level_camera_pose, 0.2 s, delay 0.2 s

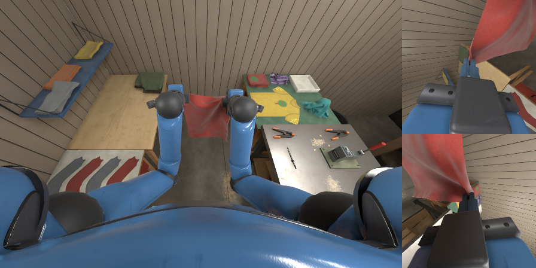R 127 427 454, 0 58 82, 0 -82 58, 4. L -88 405 454, 0 57 82, 0 82 -57, 3. Base. Head 0 58. Camera 968, 0 85 53, 100 0 0
R532607364500558582500418558004 L478601363500557582500582443003 B500500500 E500500

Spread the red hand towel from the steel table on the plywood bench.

R532607364500558582500418558002 L478601363500557582500582443001 B558495508
